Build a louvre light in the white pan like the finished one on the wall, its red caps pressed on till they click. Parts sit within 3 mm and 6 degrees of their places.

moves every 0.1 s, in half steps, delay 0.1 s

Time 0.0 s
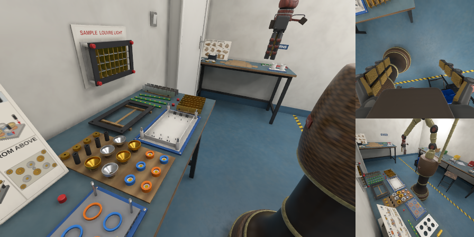C531 R620533461500600500550500587132e637385394

R502496496
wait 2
Re498508499
hold
Re501512494
R501494498e501514492
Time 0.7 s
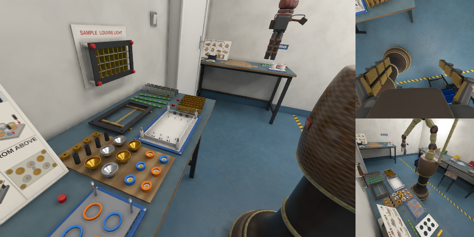C531 R620533461500600500550500587132e637386392

Re500518489
Re501516487
Re501520487
R501494498e502520486
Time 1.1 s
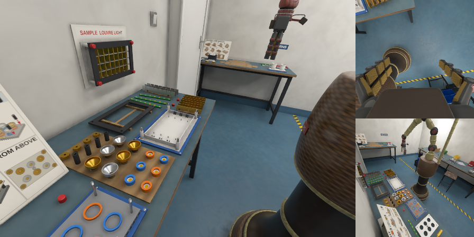C531 R620533461500600500550500587132e638390389

Re502522486
Re502522486
Re501524487
Re501524487
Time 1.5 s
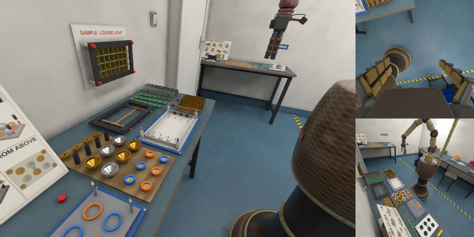C531 R620533461500600500550500587132e639394385

Re501524487
Re501522487
Re500522489
Re500522489
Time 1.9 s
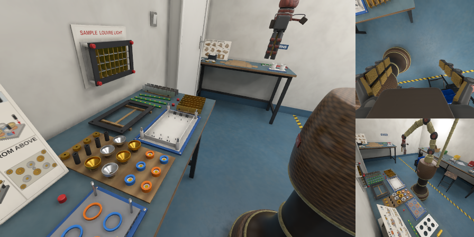C531 R620533461500600500550500587132e640399381

Re500524489
Re500524489
Re500524489
Re500524491
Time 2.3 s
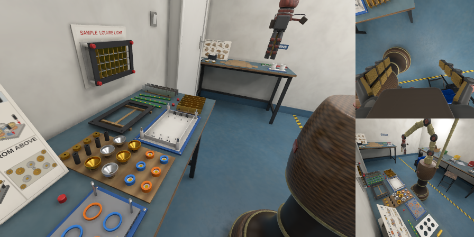C531 R620533461500600500550500587132e641403378

Re500522491
Re500522491
Re500522491
Re499522493
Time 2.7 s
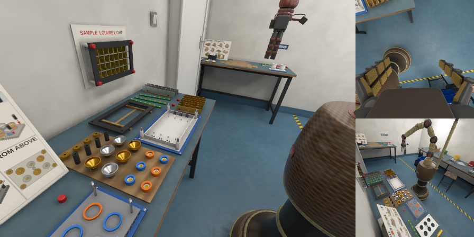C531 R620533461500600500550500587132e642408375

Re501522494
Re501522494
Re501522494
Re501522494
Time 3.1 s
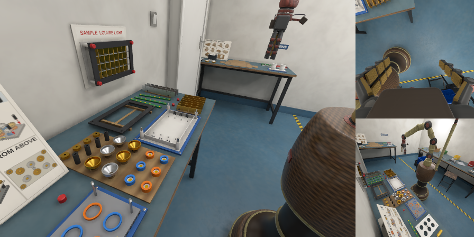C531 R620533461500600500550500587132e642412373

Re501522494
R499498497e500522496
Re500520496
R501498498e500520496
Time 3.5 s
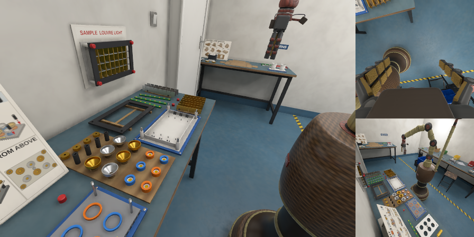C531 R620533461500600500550500587132e643416371

Re500520496
Re500520496
Re500520496
Re500520496
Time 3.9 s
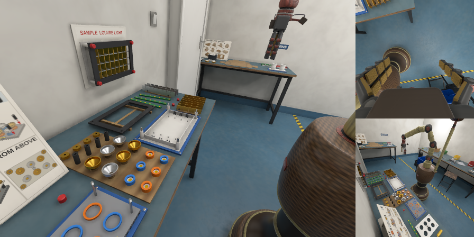C531 R620533461500600500550500587132e643420369

Re500520496
Re500520496
Re500520496
R501498498e499520497
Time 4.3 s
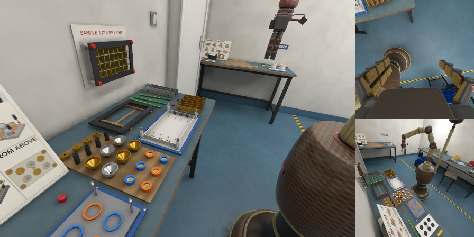C531 R620533461500600500550500587132e644425367

hold
Re497504501
hold
hold
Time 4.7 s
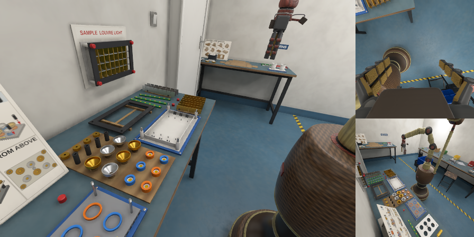C531 R620533461500600500550500587132e644426367

B501500500
B506502500
B513505500
B520508500
B527511500
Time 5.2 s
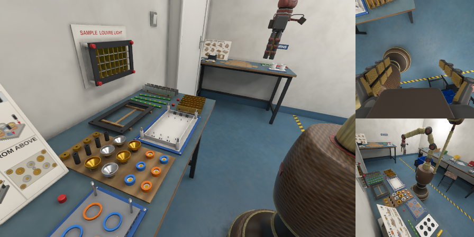C531 R616533462499600500550500587132e638426368

B533513500
B538515500
B542517500
B544517501
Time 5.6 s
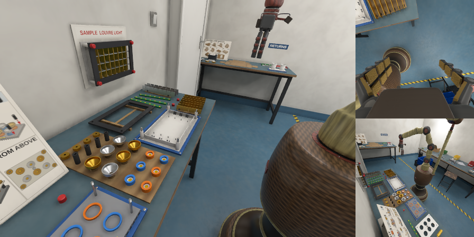C531 R600533464500600500550500587132e621426370

B545517501
B544517500
B542517500
B539516500
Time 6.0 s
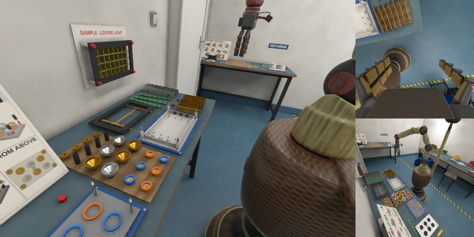C531 R579533468500600500550500587132e601426373

B535513500
B529511500
B522509500
B515506500
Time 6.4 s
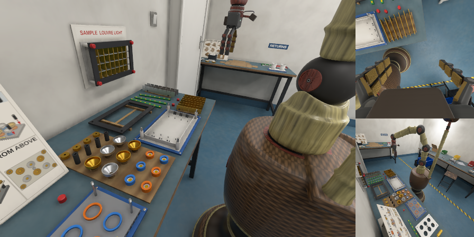C531 R564533470500600500550500587132e588426375

B507503500
hold
hold
hold
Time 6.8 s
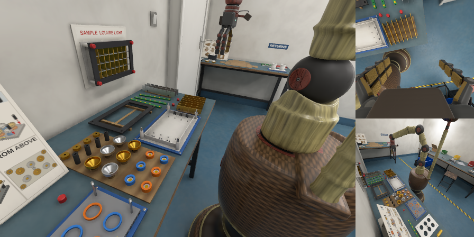C531 R562533470500600500550500587132e586426375

R496498498
hold
hold
hold
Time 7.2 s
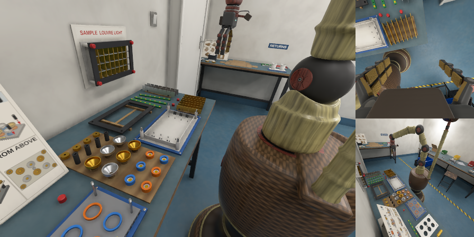C531 R562533470500600500550500587132e586426375

R488502497500500500460
R473512497500498500460
R451526498500496500460
R431534498500496500500
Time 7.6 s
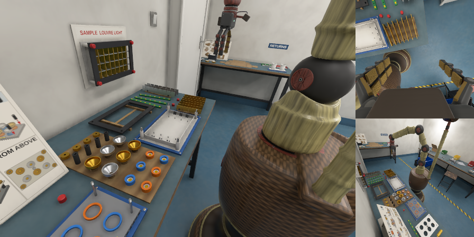C531 R558535470500600500549500587132e584427378

R417542496500496500500
R410546496502494501460
R409548498501494503460
R409548498501494503460
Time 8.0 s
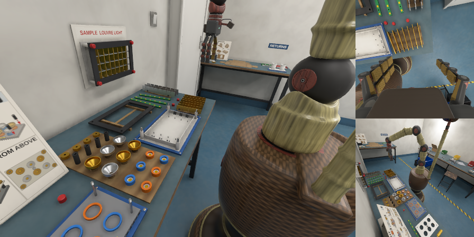C531 R539545470501600500546499589112e576431385

R408548497501494503460
R407546499501494503460
R408548497501494503460
R408548497501494503460
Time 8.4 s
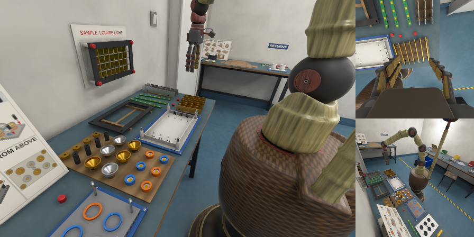C531 R519556470501600500542500591075e565437392

R408548497501494503460
R409548500501494503464
R409548500501494503500
R408546497502494501500
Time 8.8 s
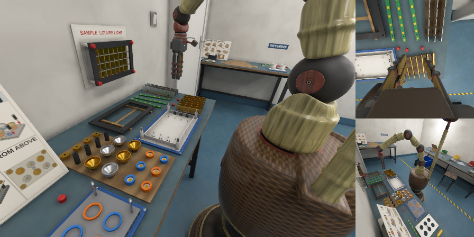C531 R499567470500600500538500592039e552446399

R408546497502494501500
R409548498499494502500
R413554499499494502500
R421562501501496503500
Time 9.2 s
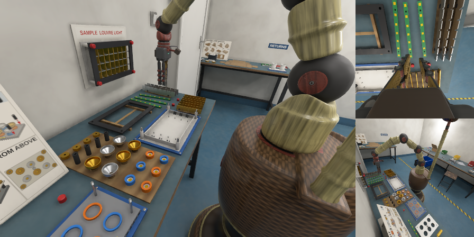C531 R479578470501600499534500594026e538458405

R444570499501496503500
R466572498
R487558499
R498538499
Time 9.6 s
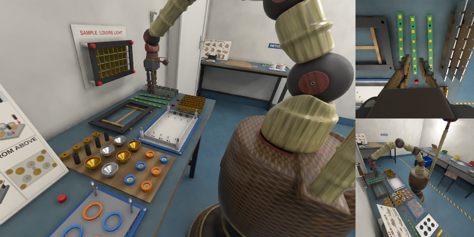C531 R468594470501600499532500595026e530469409

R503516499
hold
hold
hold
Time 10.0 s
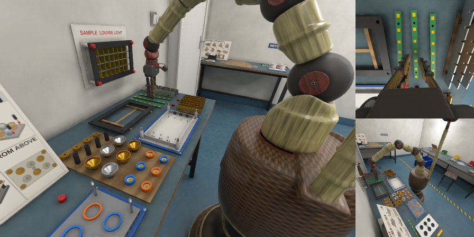C531 R468598470500600500532500595026e530470409

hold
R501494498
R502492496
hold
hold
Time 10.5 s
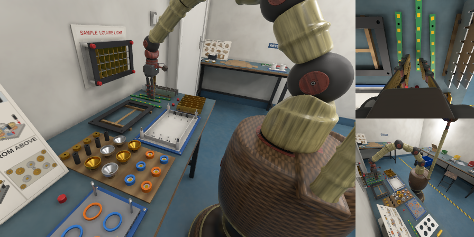C531 R468597470500600500532500595026e530469409

hold
R500488500
R497478503
R484470513502502501500
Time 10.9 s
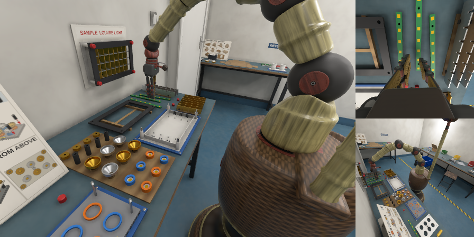C531 R467595470500600500532500595026e530469409

R471474522
R465496526500502500500
R467518525500504500500
R480526515
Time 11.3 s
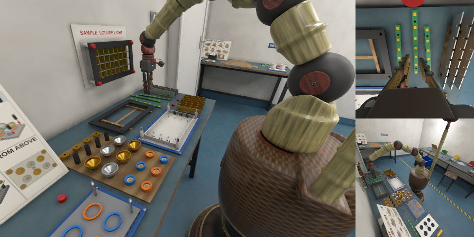C531 R460595476500600500534500594026e527474412

R491518505
R501506498
hold
hold
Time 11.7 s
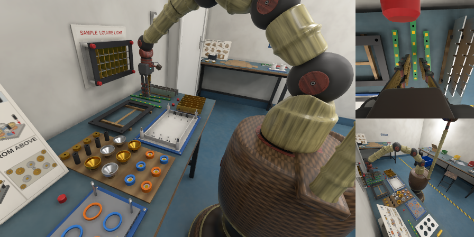C531 R459598477500600500534500594026e526477412

R501498498
hold
hold
R501508498
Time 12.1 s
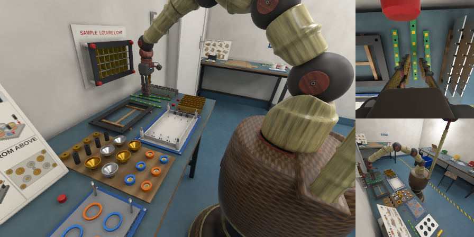C531 R459598477500600500534500594026e526477412

R499520497
R499528497
R501524498
R503514497
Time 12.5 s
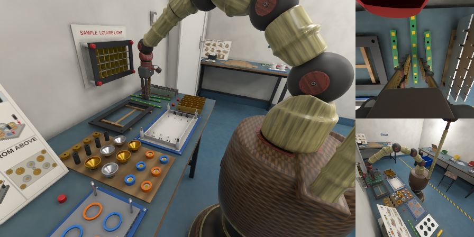C531 R459603476500600500534500594026e524480414

R503500499500500500500
hold
R501496498500500500474
hold
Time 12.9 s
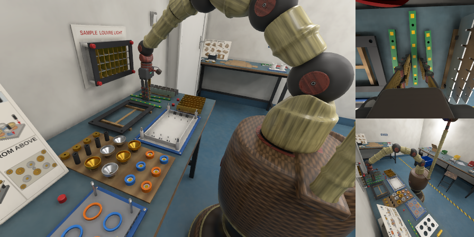C531 R459604477500600500534500594026e524481414

hold
hold
hold
hold
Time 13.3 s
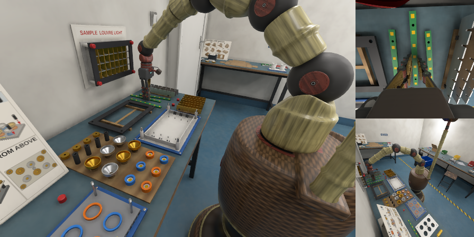C531 R459604477500600500534500594015e524481414

hold
hold
R502494496
R501482498
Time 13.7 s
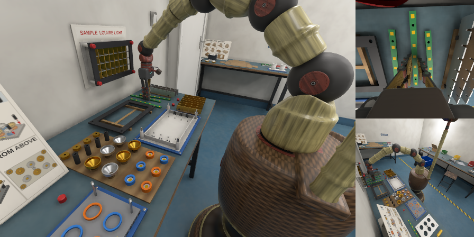C531 R459604476500600500534500594015e524480414

R501466498
R503444499
R504426495500498500500
R512412483500490500500
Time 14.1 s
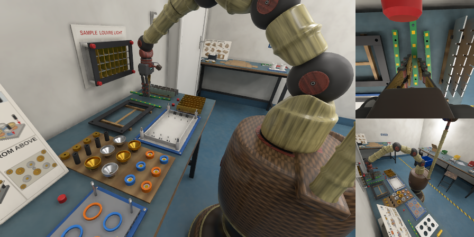C531 R459594476500600500534500594015e526474412

R524416465499482497500
R535444450499472497500
R542476440497466497500
R546496435497462497500
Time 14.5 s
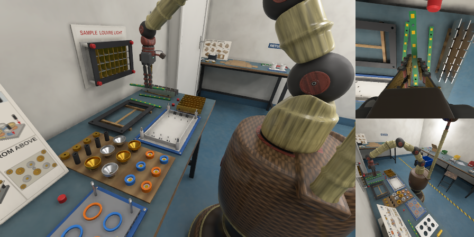C531 R466582467501600500515500599015e532462404

R546498435497462497500
R546496435497462497500
R546496435497464497500
R546496435497464497500
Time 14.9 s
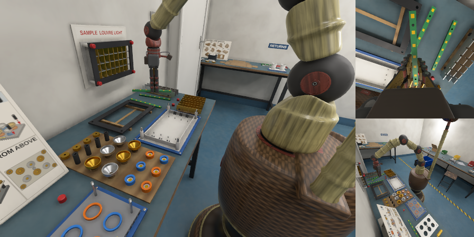C531 R475582453503600499487501599015e538453396

R545496437495462496500
R545496437495462496500
R545496437496464498500
R546496435496464498500
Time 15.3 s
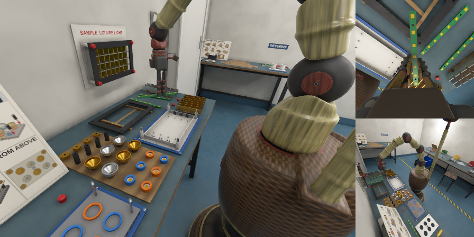C531 R485582439505600499460503592015e544446388

R546496435494464498500
R545496437494464498500
R545498437494462498500
R545496437494462498500
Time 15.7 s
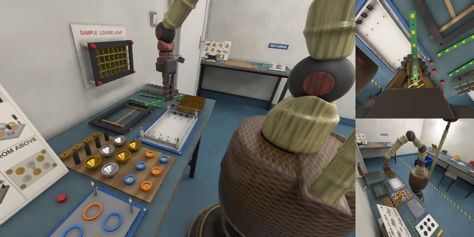C531 R495582425507600498436506577015e550441380

R548496436494464498500
R545496437494464498500
R545498437494464498500
R547500437494464498500
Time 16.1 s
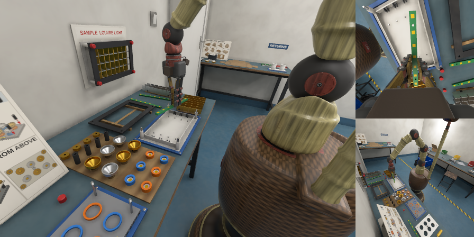C531 R504582412509599497418510556015e556436373

R545508441494464498500
R537534451494470499500
R527558464496480500500
R514556482498490499500
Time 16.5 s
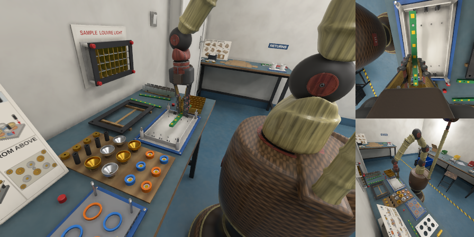C531 R512590401511599496408512537015e556437370

R506538496
R502516501
hold
hold
